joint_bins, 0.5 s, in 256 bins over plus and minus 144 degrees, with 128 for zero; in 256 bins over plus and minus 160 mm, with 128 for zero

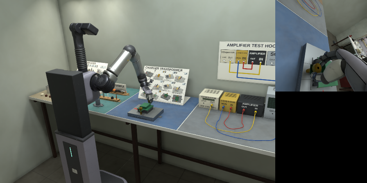R joints 133 12 4 102 -48 -64 155, 426 -278 85, 0 0 -100, -56 -83 0, 28, tips 13 19 105, 20 58 105, 5 60 106, -8 34 48. Torso joints 751. Base. Camera -986 -1073 766, 79 50 -35, 52 -85 -6

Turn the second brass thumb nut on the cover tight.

136 128 121 147 78 151 129 91 129 129 128 128 128 128 128 128 128 128 128 132 129 128 128 128
